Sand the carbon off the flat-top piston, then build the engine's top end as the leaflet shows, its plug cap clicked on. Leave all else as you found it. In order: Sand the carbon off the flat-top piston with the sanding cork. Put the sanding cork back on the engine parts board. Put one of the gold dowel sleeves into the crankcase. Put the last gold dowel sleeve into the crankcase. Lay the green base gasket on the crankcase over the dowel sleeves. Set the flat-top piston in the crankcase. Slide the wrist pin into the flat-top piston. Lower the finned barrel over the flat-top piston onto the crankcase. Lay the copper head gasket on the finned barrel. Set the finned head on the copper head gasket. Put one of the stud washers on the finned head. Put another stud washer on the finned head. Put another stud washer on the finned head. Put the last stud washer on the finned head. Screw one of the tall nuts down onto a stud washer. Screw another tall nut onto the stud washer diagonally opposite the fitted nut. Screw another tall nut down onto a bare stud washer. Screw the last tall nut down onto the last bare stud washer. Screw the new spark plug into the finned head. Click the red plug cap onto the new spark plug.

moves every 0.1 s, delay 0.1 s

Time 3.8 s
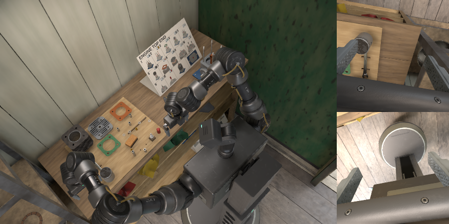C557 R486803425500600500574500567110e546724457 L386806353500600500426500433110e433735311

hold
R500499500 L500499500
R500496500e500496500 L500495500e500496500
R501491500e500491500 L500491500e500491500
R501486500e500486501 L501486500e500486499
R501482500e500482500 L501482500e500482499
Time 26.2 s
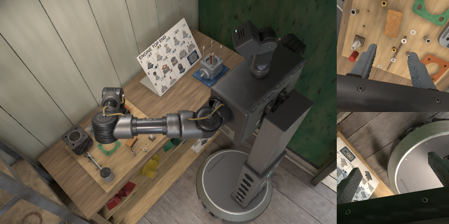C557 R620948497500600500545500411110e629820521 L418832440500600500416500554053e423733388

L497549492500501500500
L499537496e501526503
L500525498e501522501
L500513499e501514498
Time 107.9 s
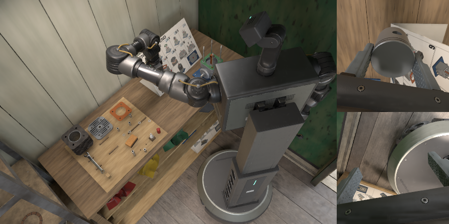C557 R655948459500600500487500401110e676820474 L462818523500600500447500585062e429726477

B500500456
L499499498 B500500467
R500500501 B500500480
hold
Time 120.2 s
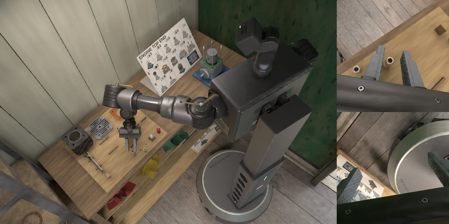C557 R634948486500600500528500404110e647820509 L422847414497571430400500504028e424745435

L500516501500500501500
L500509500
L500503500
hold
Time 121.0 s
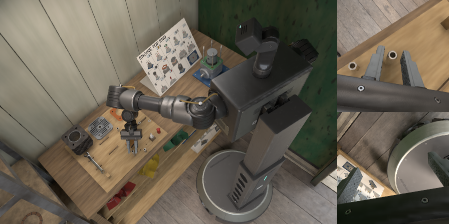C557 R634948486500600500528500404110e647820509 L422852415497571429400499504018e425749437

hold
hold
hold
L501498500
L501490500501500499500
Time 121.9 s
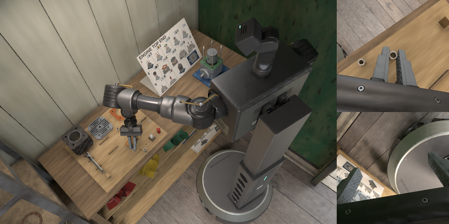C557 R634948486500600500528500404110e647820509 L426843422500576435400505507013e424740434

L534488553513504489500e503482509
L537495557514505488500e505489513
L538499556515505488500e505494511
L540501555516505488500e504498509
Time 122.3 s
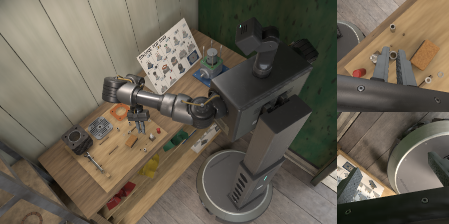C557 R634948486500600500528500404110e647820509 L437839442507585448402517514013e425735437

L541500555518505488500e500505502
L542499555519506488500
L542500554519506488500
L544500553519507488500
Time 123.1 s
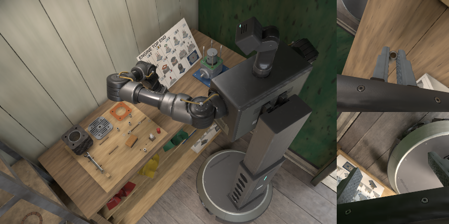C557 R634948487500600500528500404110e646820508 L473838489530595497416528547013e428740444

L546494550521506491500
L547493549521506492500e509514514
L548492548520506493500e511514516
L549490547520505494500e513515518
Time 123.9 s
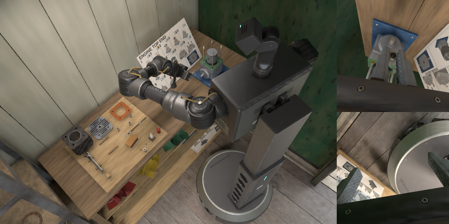C557 R634948486500600500528500404110e647820509 L511831529548578539429508570013e438752459

L539493533513502497500
L529496525509501498500
L519498517505501499500
L509500508
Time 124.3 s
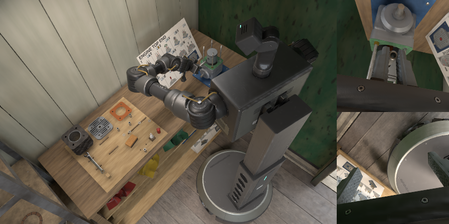C557 R634948487500600500528500404110e647820509 L523829540551571548431501573013e445756466

L502500503501500500500
hold
L500500499
hold
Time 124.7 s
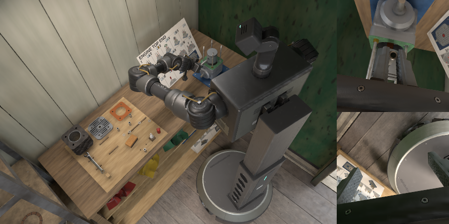C557 R634948486500600500528500404110e647820509 L524829541551571548431500573013e446757467

hold
L504500503
L507500507500499500500
L509500507
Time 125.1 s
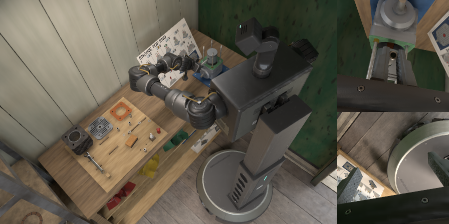C557 R634948486500600500528500404110e647820509 L525829542551571549431500573013e447757468

L507500506
L505499505
L504499504
L506499505
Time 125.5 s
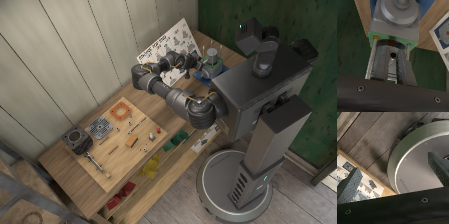C557 R634948486500600500528500404110e647820509 L527829545551571549431500572013e449757470

L508500507
L509500508
L509500507
L507500506e508498507
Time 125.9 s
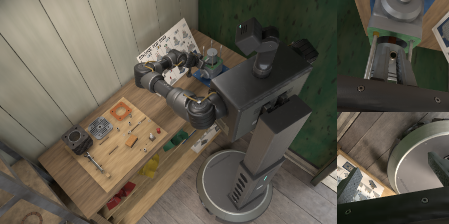C557 R634948486500600500528500404110e647820509 L530829548551571549431500572013e452758472

L507500506e508497507
L508499507
L508499507
L506499505
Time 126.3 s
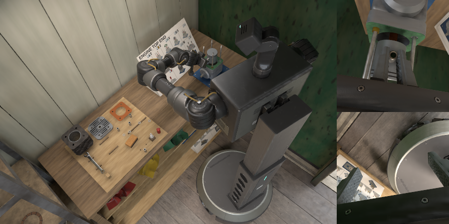C557 R634948486500600500528500404110e647820509 L534829551551571549431500572013e456757476

hold
hold
hold
L500500500
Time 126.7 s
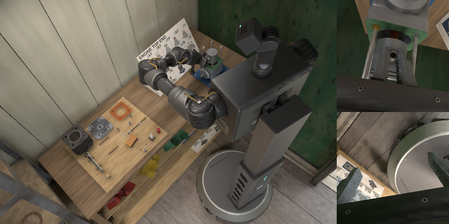C557 R634948486500600500528500404110e647820509 L534829551551571549431500572013e457757476

L500500500500500500510
L500500500500500500509
hold
hold
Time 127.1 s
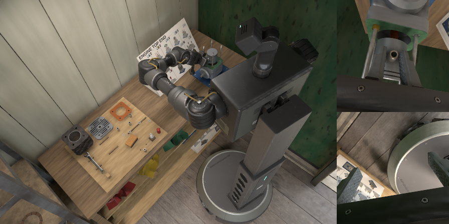C557 R634948486500600500528500404110e647820509 L534829551551571549431500572022e457757476

L498501498
L494501494
L491502491
L490502491
L493502494
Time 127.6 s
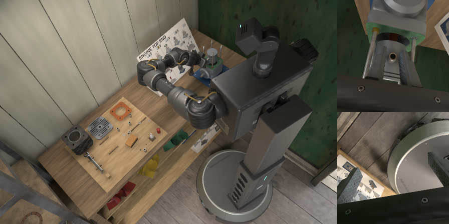C557 R634948486500600500528500404110e647820509 L532829549551571549431500572022e454758474

hold
L500500499
hold
hold
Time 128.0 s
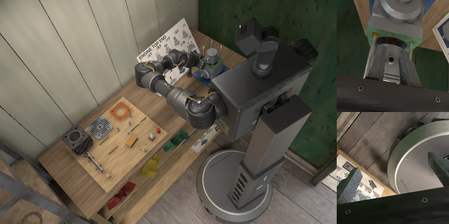C557 R634948486500600500528500404110e647820509 L531830548551571549431500572022e453758473

L500500500500500500478
hold
hold
hold
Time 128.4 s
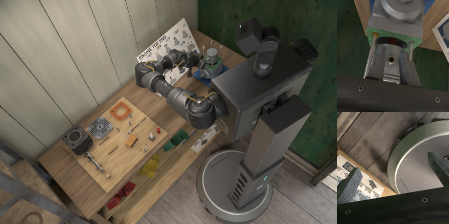C557 R634948486500600500528500404110e647820509 L531830548551571549431500572015e453758473

hold
hold
hold
L504499503
L507499506
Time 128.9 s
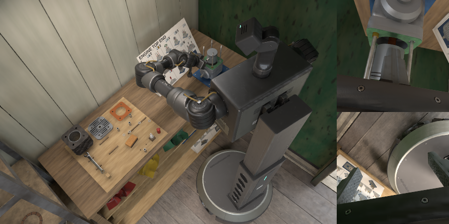C557 R634948486500600500528500404110e647820509 L531830548551571549431500572000e453758474

L510500508
L509500508
L507500507
L504500505
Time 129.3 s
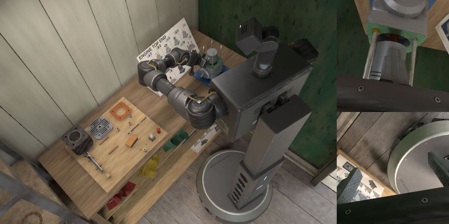C557 R634948486500600500528500404110e647820509 L534830551551571549431500572000e456758476

L502500502
hold
hold
hold
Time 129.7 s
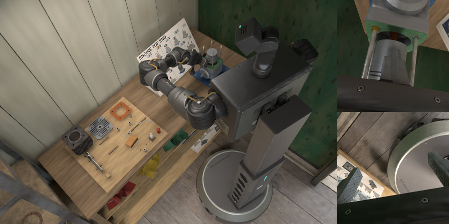C557 R634948486500600500528500404110e647820509 L534830552551571549431500572000e457758477

L501498500
L496493496
L489486489e485488492
L476481477498500503500e476477487
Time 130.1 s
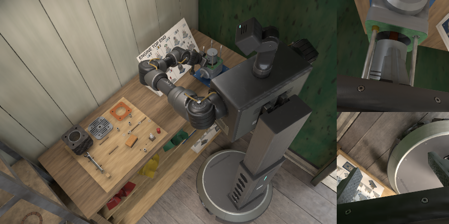C557 R634948486500600500527500404110e647820509 L534828551551571549431500572000e454756475

L466479465495500506500e471469483
L460483457492499508500e470466480
L458488451490499510500
L459493449489500511500
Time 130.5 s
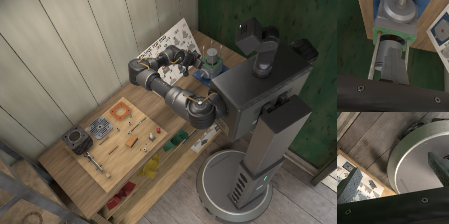C557 R634948486500600500527500404110e647820509 L520820536544579543430500571000e443743467

L459494448489500511500
L459493446489500511500e482469479
Re500500499 L459490445488499512500e485465480
L460486445488499512500e488464480
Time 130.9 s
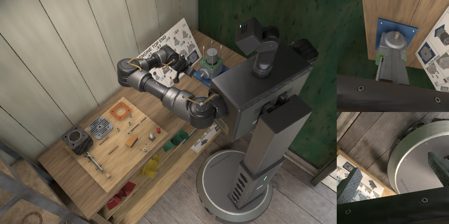C557 R634948487500600500528500404110e646820508 L505817514532590531430500571000e435731457

L463484447489499511500e489468478
L467483454491500510500e490471478
L471485459492500508500e490476478
L479492470494500506500e493486485
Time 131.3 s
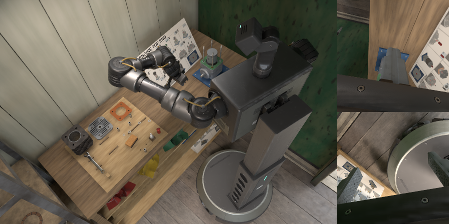C557 R634948486500600500527500404110e647820509 L491811493518597518429500570000e431720447

L486499481496500504500e497493492
L493502491
hold
hold
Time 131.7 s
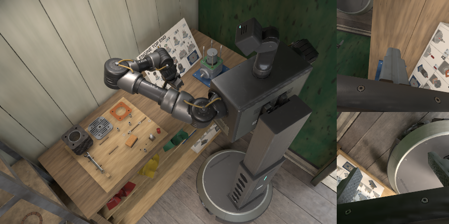C557 R634948486500600500527500404110e647820509 L486810486514598514429500570000e430718445

hold
hold
B500500498
B500500493
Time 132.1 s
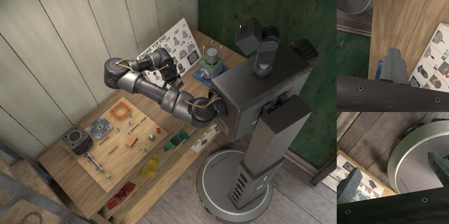C557 R634948486500600500527500404110e647820509 L486810486514598514429500570000e430718445

B500500486
B500500477
L501500501 B500500469
R501500499 B500500462
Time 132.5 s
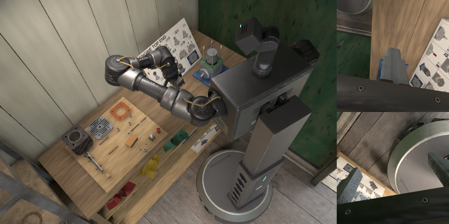C557 R637948484500600500523500403110e652820504 L490810490515598513432500574000e432718454

B500500455
L501500500 B500500449
B500500443
B500500436
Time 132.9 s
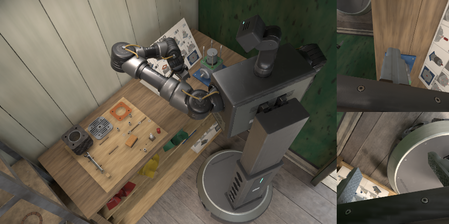C557 R645948475500600500509500400110e663820492 L500810502516598511443500582000e438718476

B500500431
B500500426
L501500500 B500500424
B500500421
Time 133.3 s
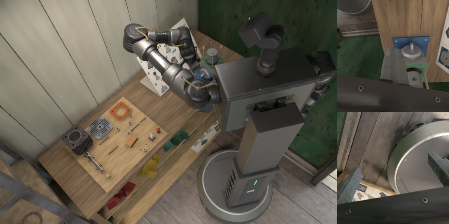C557 R654948460500600500489500401110e676820473 L518810516518598507461500592000e453718504

B500500417
B500500416
B500500415
R500500499 B500500414
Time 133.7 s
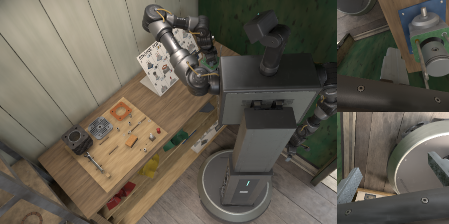C557 R661948440500600500465500406110e686820447 L543810528519598502485501599000e477718532

B500500415
B500500415
B500500417
B500500419
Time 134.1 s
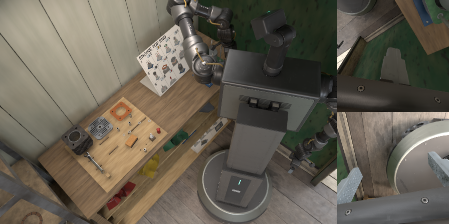C557 R663948419500600500443500418110e689820420 L571810534519598498510501600000e508718554

B500500424
B500500426
B500500431
B500500438
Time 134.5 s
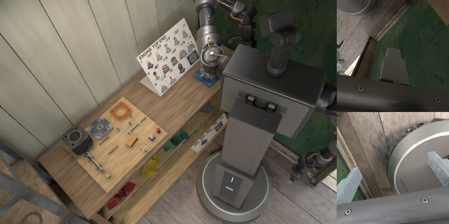C557 R660948400500600500426500433110e686820396 L596810532518598493532501595000e538718566

B500500442
R500500501 B500500449
B500500455
B500500463
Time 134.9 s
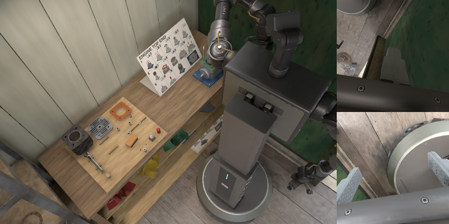C557 R656949387500600500416500446110e680820380 L613810528517598491547500588000e560718571

B500500470
L499500501 B500500477
B500500485
L498500501 B500500493
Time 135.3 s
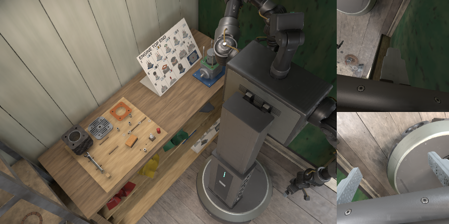C557 R653949381500600500412500453110e677820372 L622810525516598489554500584000e571718572

B494500499
B481500500
R500499500 B465500500
L496497496 B452500500
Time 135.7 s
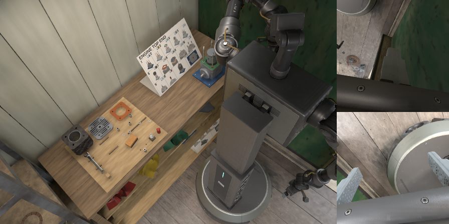C557 R649949378500600499411499454110e672820367 L620811523516598489554501584000e566718567

B444500501
R498500498 B443500501
B446500500
B457500500
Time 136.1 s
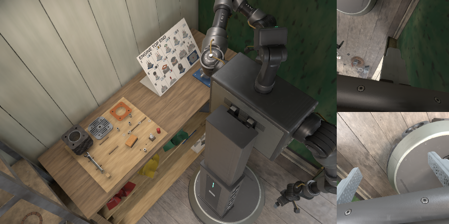C557 R631948361500600500411500454110e654820352 L601810505516598489554500584000e548718551

B469500500
B485500500
B496500503
B501500511
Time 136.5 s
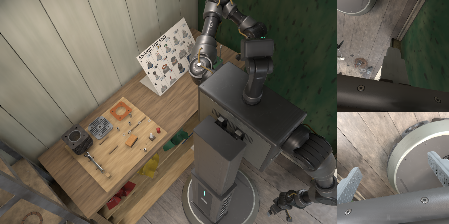C557 R623948354500600500411500454110e648820346 L593809498516598489554500584000e542718545

B501500520
B501500530
R499499500 B500500538
L497499499 B499500547
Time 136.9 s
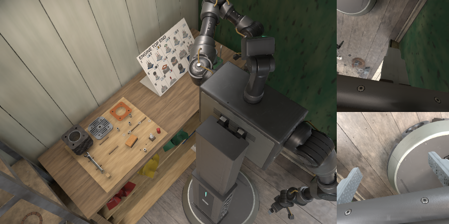C557 R627949360500600500415500448110e652820355 L587810502517598490549501587000e530718545

B500500553
B500500561
B500500566
L499500501 B500500572
